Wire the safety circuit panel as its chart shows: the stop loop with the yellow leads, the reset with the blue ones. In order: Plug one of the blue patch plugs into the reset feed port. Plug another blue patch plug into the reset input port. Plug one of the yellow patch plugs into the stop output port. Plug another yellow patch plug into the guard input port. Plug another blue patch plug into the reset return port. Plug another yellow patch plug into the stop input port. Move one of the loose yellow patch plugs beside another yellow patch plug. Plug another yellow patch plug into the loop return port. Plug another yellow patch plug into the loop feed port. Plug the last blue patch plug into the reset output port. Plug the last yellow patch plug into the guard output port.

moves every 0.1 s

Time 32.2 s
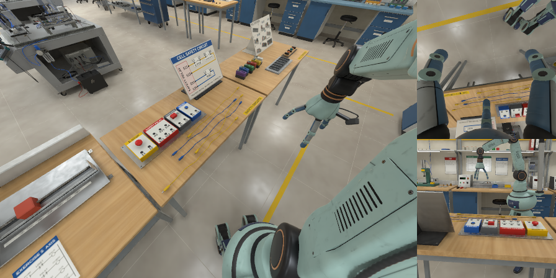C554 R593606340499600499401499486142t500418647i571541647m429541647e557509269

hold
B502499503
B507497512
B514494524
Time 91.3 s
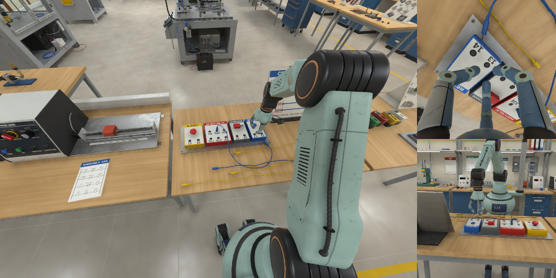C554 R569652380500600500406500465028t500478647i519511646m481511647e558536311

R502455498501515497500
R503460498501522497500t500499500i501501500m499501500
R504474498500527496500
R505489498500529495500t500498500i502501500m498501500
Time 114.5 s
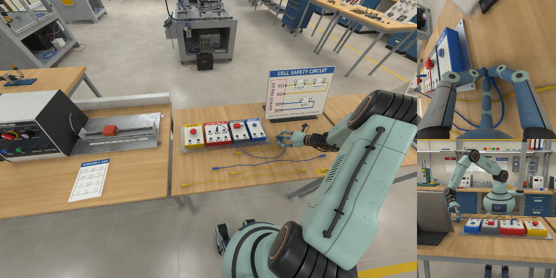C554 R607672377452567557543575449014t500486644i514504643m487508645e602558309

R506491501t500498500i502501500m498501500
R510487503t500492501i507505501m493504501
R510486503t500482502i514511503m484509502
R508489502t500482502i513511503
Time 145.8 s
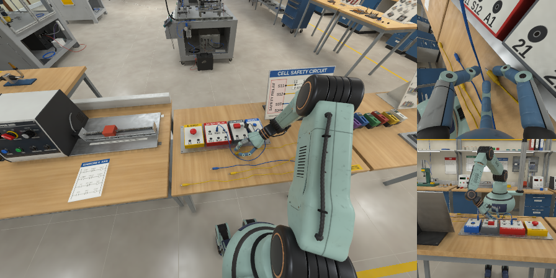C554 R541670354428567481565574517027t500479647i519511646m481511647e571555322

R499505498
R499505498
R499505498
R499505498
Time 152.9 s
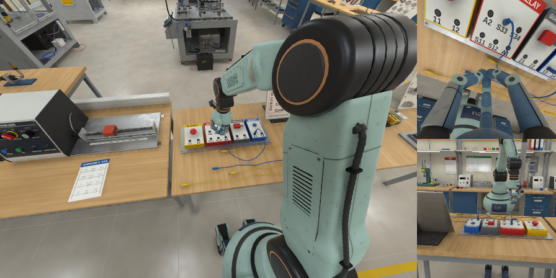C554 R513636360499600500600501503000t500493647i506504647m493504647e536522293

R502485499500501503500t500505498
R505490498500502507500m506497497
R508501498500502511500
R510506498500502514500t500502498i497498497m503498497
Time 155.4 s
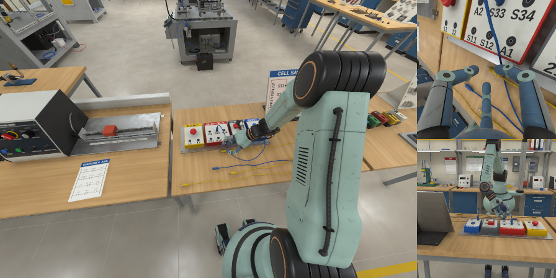C554 R524663356435576508575566491034t500476646i522513646m478513646e558538312

R497505500t500503499i496498499m504498499
R498505500t500506498i493496497m507496497
R498505500t500500501i499500501m501499501
R497505500t500501500i498499500m502499500
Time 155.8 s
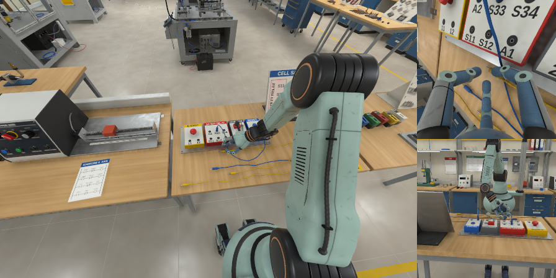C554 R523665356435575508575566490022t500481645i516509644m484509644e557540314

R497505501t500504499i494497498m505497498
R498505501t500499501i501501501m498501501
R498505500
R497505500
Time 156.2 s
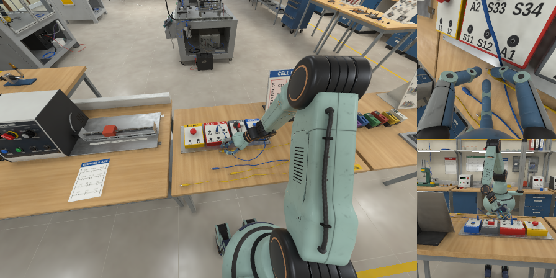C554 R522667356435576508575566491023t500480646i516510646m483510646e557541315

R497505500m498501501
R498505500i502501500
R499506499
R499506499
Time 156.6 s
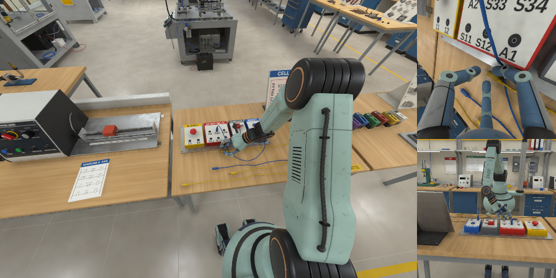C554 R521670356435576508575566491026t500479647i518510646m481511647e556543316

R499506499i502501501
R499506498
R499506498i501502501
R500500500
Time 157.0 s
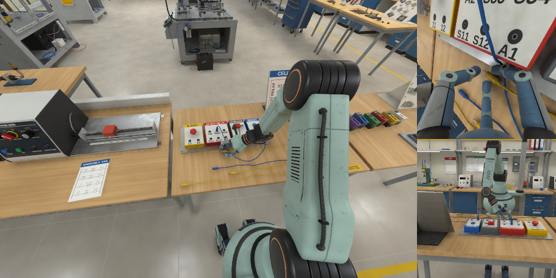C554 R520672356435576509575566491026t500479647i519507646m481511647e556544317

Ri500505502
Ri500505502
hold
Ri501505501
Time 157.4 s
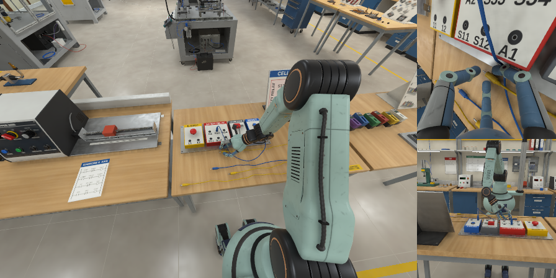C554 R520671356435576509575566491026t500479647i519509647m481511647e556544317

hold
Rt500501500i499505501m501499500
R500503500
R500506500t500502500i498504501
R500508499t500503499i497500499m503499499
R499509499t500506498i493499498m507496497
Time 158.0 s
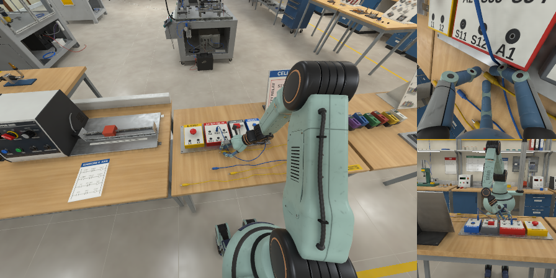C554 R521673356435576509575566491020t500482646i516504645m483509646e556545318

R498508499t500509496i489498496m511494495
R498506500t500509496i488499496m512493494
R499504500t500505498i492501498m507496497
Rt500504498i492501497m508497496
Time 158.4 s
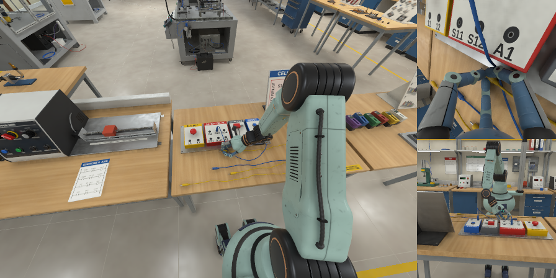C554 R521674356435576509575566491005t500490643i511500643m489504643e556546319

Rt500503499i491501497m508497496
Rt500503499
Rt500503499m509497496
Ri490501497
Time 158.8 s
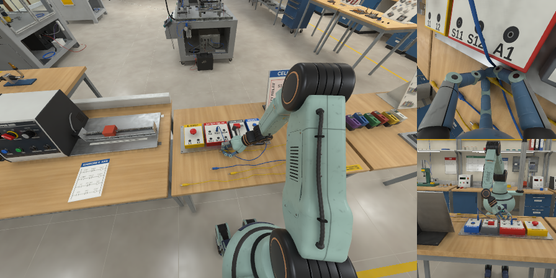C554 R521674356435576509575565491004t500491643i511499643m490504643e556546319

Rt500503499m509497496
hold
Rt500503499m509497496
Ri489501496
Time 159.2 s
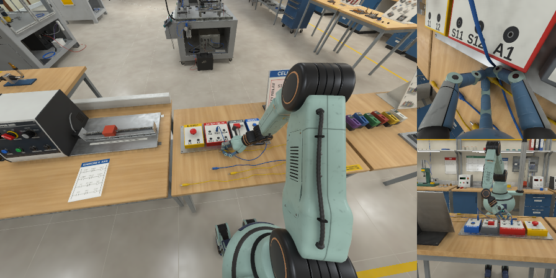C554 R521674356435576509575565491004t500492643i511499643m490504644e556546319

Rt500504499m510497496
Ri489500496
Rm510496495
Rt500504498i488500495
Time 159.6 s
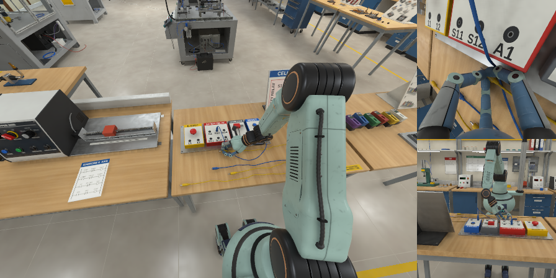C554 R521674356435576509575566491003t500492644i511499644m490503644e556546319

Rm511496495
hold
R498498499
R498490499t500505498
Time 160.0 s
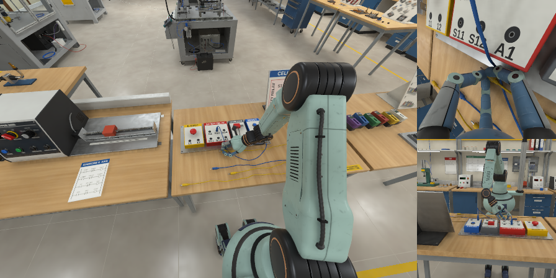C554 R520673356435576509575565491003t500493644i511500644m490504645e556545318

R499486500i487499495
R500486500
R500488500
R500493500
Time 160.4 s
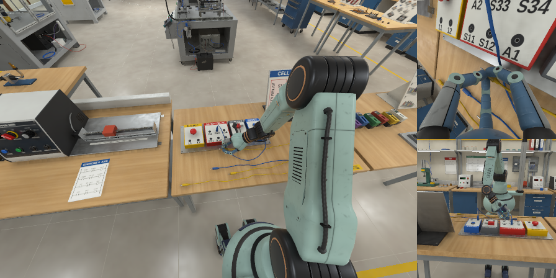C554 R520667356435576509575565491003t500493644i511500645m490504645e556541315

R500498500
hold
Rt500502499i489500496m509497496
Rt500497502i497504500m502501500
hold
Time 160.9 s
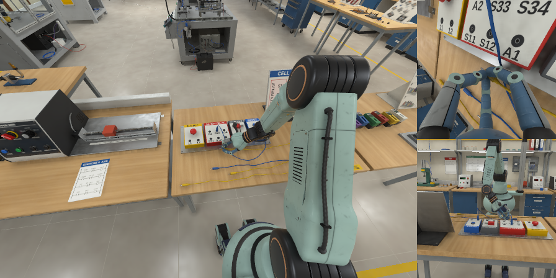C554 R520667356435576508575566491003t500493644i511501645m490504645e556541315

Rt500497501
Rt500501499i493499497m506498497
Rt500506496i488496493m511494493
Rt500507496i487495493m512494493
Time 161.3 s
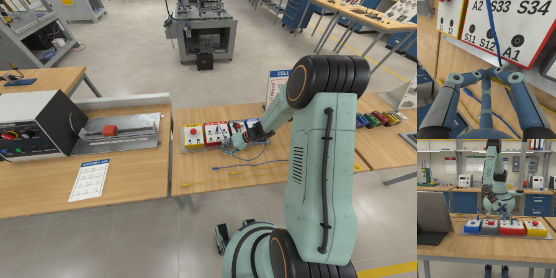C554 R520667356435576508575566491004t500492644i510503645m490505646e556541315

hold
Rt500499500i493500497m506499497
Rt500496502i497502499m502501499
hold
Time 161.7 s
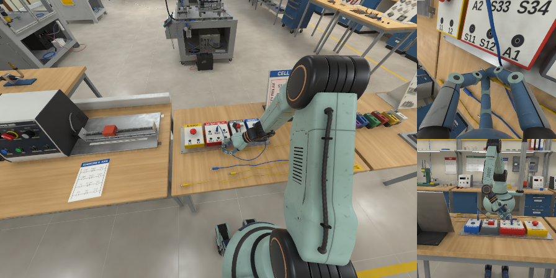C554 R520667356435576508575566491004t500492644i510502645m490504645e556541315

Rt500499501i496501499m503500499
Rt500504498i491498495m509496495
Rt500507496i488495493m512494493
hold
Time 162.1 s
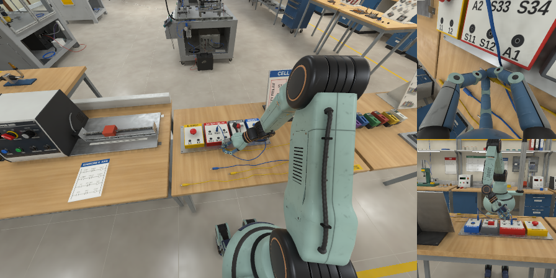C554 R520667356435576508575566491003t500493644i510502645m489504645e556541315

Rt500503499i489497495m511496495
Rt500496502i497502499m503501499
hold
Ri497502499
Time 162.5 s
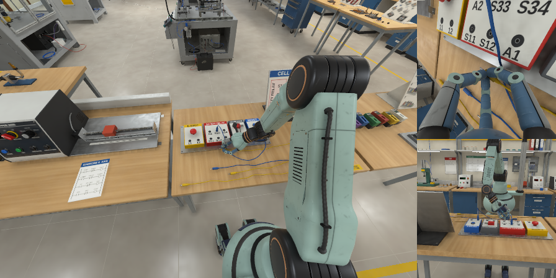C554 R520667356435576508575566491005t500491645i510503645m489504645e556541315

Rt500502499i493499497m506498497
Rt500506497i489496494m511495494
Rt500507496i488495493m512494493
hold
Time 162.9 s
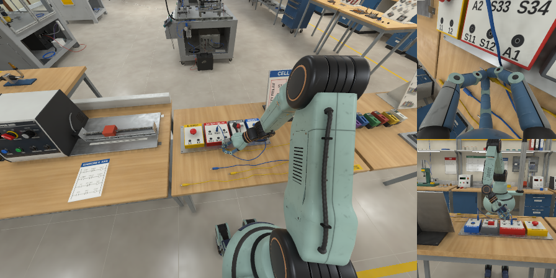C554 R520667356435576508575566491003t500494643i510502645m489503645e556541315

Rt500499500i493499497m506499497
Rt500496502i497502499m503502499
hold
R495500496500498500500t500498501i496501499m503501499
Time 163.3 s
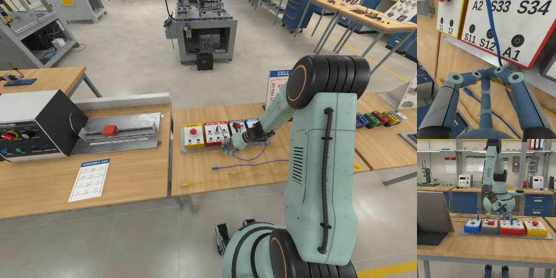C554 R520667356435576508575566491005t500491644i510504645m489505645e556541315

R488501492500496500500t500503499i492498496m507497496
R483502489500494500500t500504498i491497495m509496495
R481503488500493500500i492497496m508497496
R482504488500493500500t500501499
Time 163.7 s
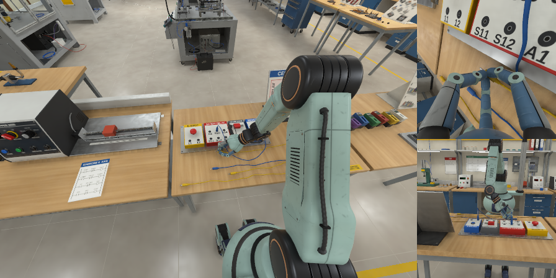C554 R514668351435576503576565497003t500493643i510503645m489504645e552541315

R482505487500493500500t500501500i492499497
R482506487500493500500m507498497
R482507488500493500500t500501500i493499497
R484507490500494500500
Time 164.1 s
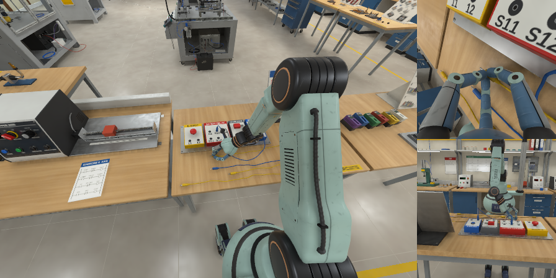C554 R506671346435576496576565505003t500493644i510503645m489504645e548542316

R488506492500495500500
R493503495t500499500i495500497m505499497
Rt500495502i500503500m501502500
Rt500491502i504505501m497504501
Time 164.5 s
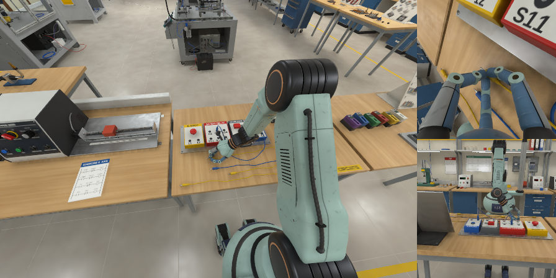C554 R503672343435576494575565508005t500491644i510503645m489504645e545543317

R500500500t500492502i505505501m496504501
Ri504504501m495503501
Rt500496501i504503501m495503501
R500499500t500495500i504503500m495503500
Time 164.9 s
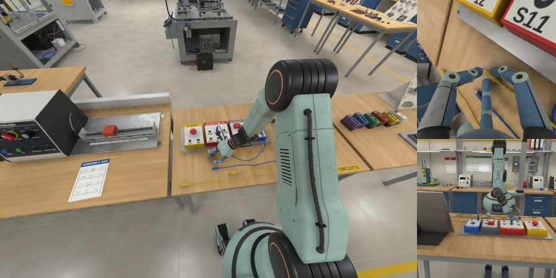C554 R503672343435576494575565508018t500483646i515509646m485508646e545543317

R500498500t500496500i503502500m497502500
R500497500t500495500i505503500m496503500
R500495500
R502494502500499502500t500493500i506503500m494503500
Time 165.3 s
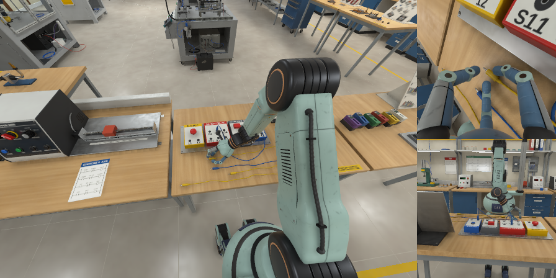C554 R503671343435576493575565508029t500477647i520511646m481511647e545542316

R504493505499499504500t500497500i503502500m497502500
R506493506499499506500t500491500i508504500m492504500
R506492507499498507500t500497500i503502500m497502500
R506492506499498506500t500492500i507504500m493504500
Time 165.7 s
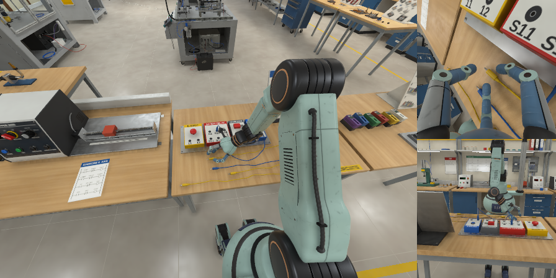C554 R505667346429570491570571509044t500470647i526515646m474515647e549543317

R505494505499498505500i505503500m495503500
R502497502
R501499501
hold
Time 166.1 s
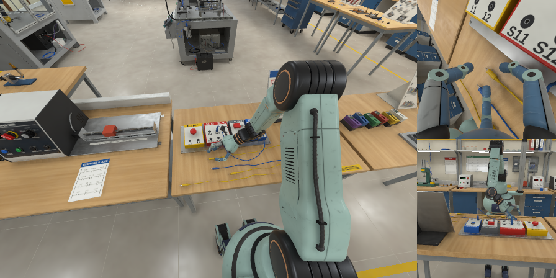C554 R506665347427567489566574509055t500465647i531518646m470518647e551544318

hold
Rt500504500i497498500m503498500
R499501499500499500500t500512500i490494500m510494500
R497503498500497500500t500512500i490494500m510494500
R497504498500496500500t500505500i496497500m504497500
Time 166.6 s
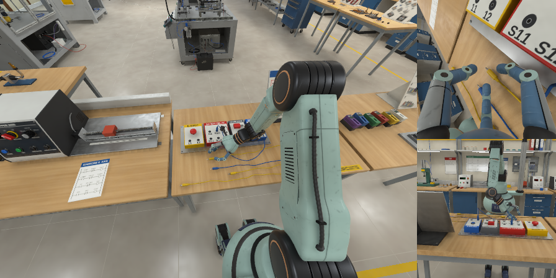C554 R506666347427567488566574510038t500474647i524514647m476514647e550545318

R497505498500496500500t500504499i494497498m506497498
R497505498t500501500i499500500m501499500
R497504498t500505498i494497498m506497498
R497504498t500508497i490494496m510494496
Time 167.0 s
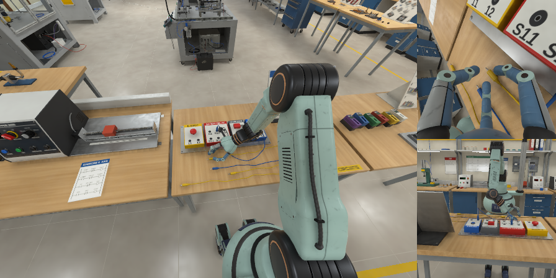C554 R504668346427567485566574513030t500478646i520512646m480511646e549547319

R497504497t500499500i501500500m500500501
R498505498t500502500i498499500m502499500
R499505498t500497502i503502502m497502502
R499505498t500503499i496498499m504498498
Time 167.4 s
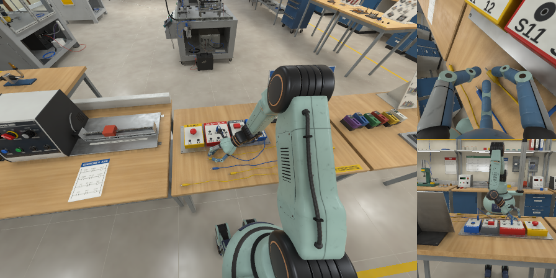C554 R503670345427567485566574513022t500480645i517510645m484509645e549548320

R499505498t500498501i502501501m498501501
R499505498
R500505498i503502502
R500506498m498501501
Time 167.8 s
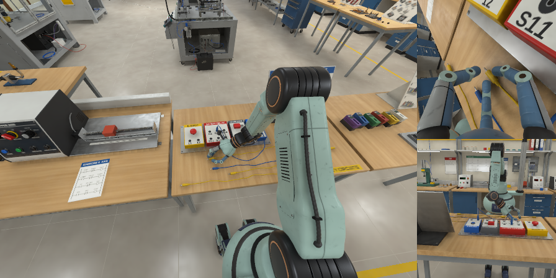C554 R503672344427567485566574513025t500479646i518510646m483510646e549549321

R499506498
R499505498
R500500500
hold
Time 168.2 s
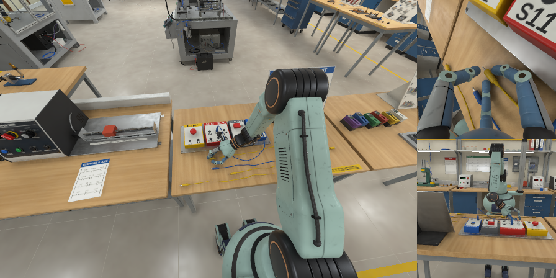C554 R503674343427567485566574513025t500479646i518509646m482509646e548550321

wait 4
Rt500501500i499500500m501500500
R500503500t500502499i497499499m503499499
R500505500t500505498i492496497m508496497
R500507500t500508497i489494495m511495495
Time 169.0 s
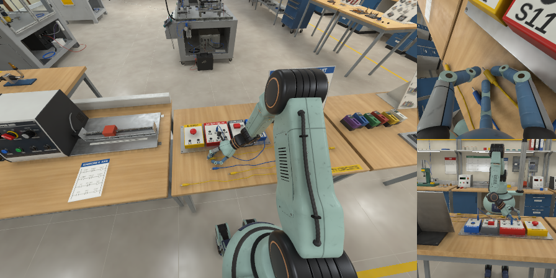C554 R503674343427567485566574513020t500481645i516507645m484507645e548551322

R500507500t500506498i492497497m508497497
R500505500t500506498i492498497m508498497
Rt500501500i495502499m505502499
Rt500503499i492500497m508501497
hold
Rt500503498
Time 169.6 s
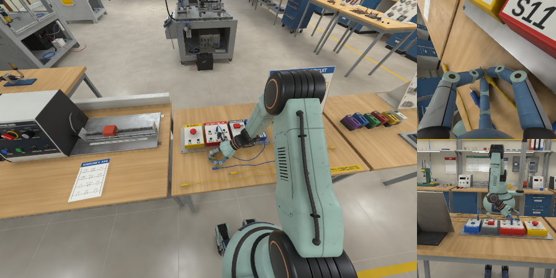C554 R503676344427567485566574513009t500487644i512502643m488502643e549552323

Ri492501497m508501497
R499496500
R499489500
R499486500
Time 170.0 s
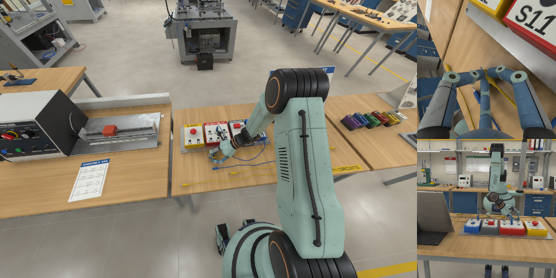C554 R503673343427567485566574513008t500489642i512503643m488503643e549550321

R500487499m508499497
R500487500
R500487501
R500491500
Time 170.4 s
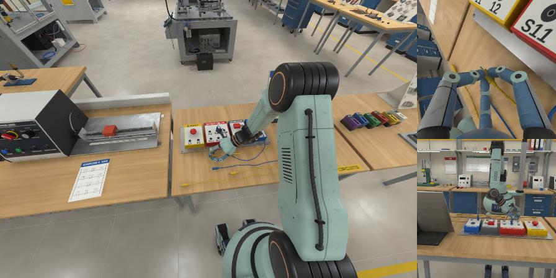C554 R503667344427567486566574513008t500489642i512503643m488503643e549546318

hold
hold
hold
R499494501501503498500
R499487501501506495500
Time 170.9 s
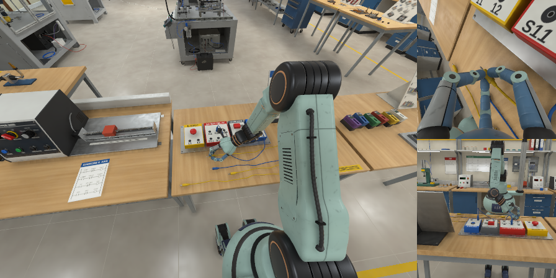C554 R503666343428568487567573512008t500489642i512503643m488503643e548544317

R498481500501509493500
R498477500501511491500
R498473500501513489500
R497470501500514488500
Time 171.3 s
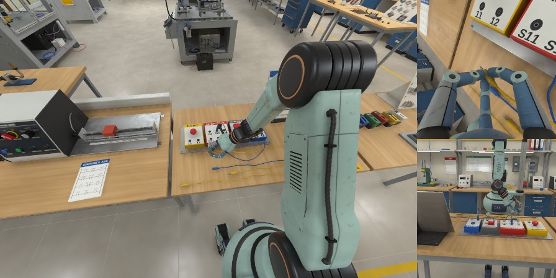C554 R502657344436577499577564501008t500489642i512503643m488503643e545531306

R497470501499514488500
R497471502499514488500
R496473503498514488500
R493475505497513487500
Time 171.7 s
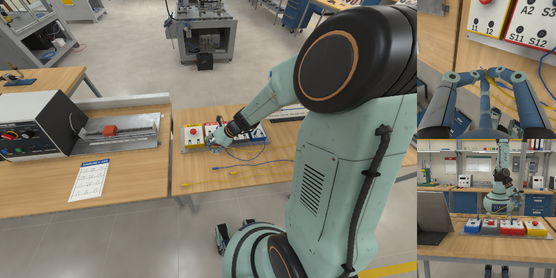C554 R501645345452587509586549483008t500489642i512503643m488503643e542519290

R491480508496512486500
R489485511496512486500
R487490513495511486500
R486493514494510485500
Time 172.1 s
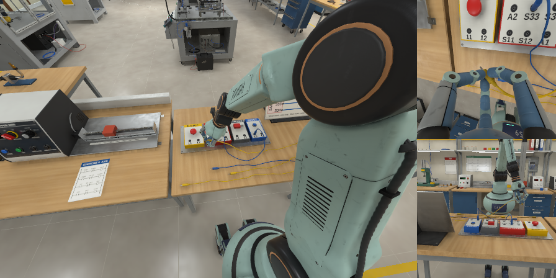C554 R498638349473596510590529466008t500489642i512503643m488503643e538517286

R486494515493510485500
R486495515493510485500
R487496515493509484500
R487496515492507484500
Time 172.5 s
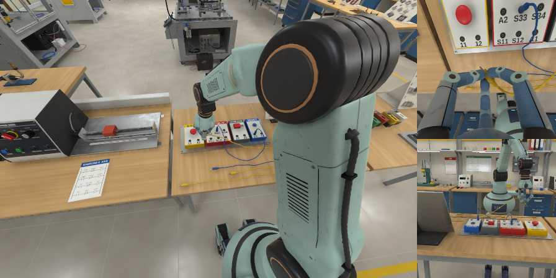C554 R492636355497600502588504452008t500489642i512503643m488503643e529523292

R487498514491503484500
R488500513491498484500
R490502511492493485500
R491503508493490486500
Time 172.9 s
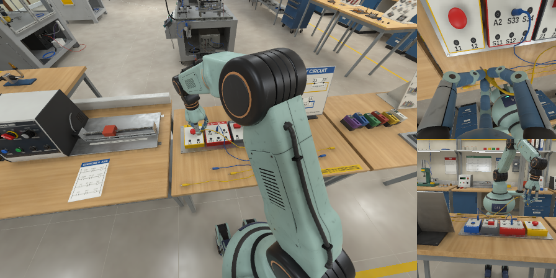C554 R488635361520597489586477455008t500489642i512503643m488503643e518535302

R492503507494489487500
R492503507495488486500
R492505507495488486500
R492508507496488486500
